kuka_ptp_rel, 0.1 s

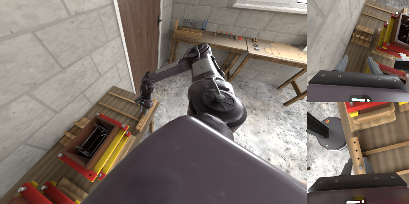R joints 80 66 -117 91 -48 14 20, 419 -320 137, -4 34 -94, 99 10 -1, 34. L joints 109 53 -112 62 -68 36 45, 626 368 415, 25 -43 -87, -87 -50 0, 60. Torso joints 838. Base. Camera 103 -57 809, 38 -46 -80, -77 -64 0

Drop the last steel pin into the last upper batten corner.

R: PTP_REL {A1 -0.98, A2 -1.20, A3 -0.60, A4 -3.28, A5 0.81, A6 2.36, A7 -3.48}
L: PTP_REL {A1 0.05, A2 0.14, A3 0.04, A4 0.20, A5 -0.02, A6 -0.08, A7 0.04}
